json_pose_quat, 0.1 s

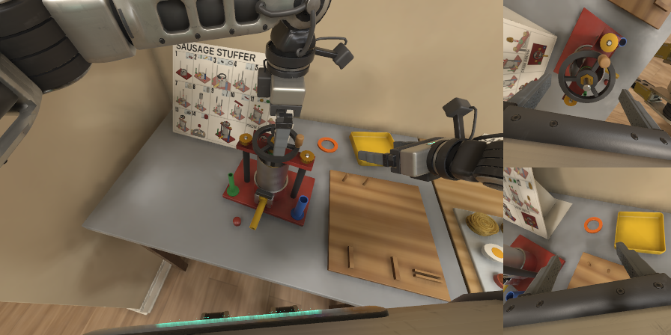R 402 -331 176, 73 18 -66, 24 -97 0, 90. L 412 -80 254, 0 0 -100, -99 13 0, 110. Base. Head -4 54. Camera 114 -5 530, 59 -4 -81, -7 -100 0
{"right": {"position": [0.402, -0.331, 0.176], "rotation": [0.049, -0.905, -0.109, -0.408], "gripper": 0.090}, "left": {"position": [0.412, -0.080, 0.254], "rotation": [0.002, -0.661, 0.751, 0.001], "gripper": 0.110}, "base": [0.000, 0.000, 0.000], "head": [-0.069, 0.936]}

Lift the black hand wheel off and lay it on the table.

{"left": {"position": [0.412, -0.079, 0.252], "rotation": [0.002, -0.661, 0.750, -0.001]}}
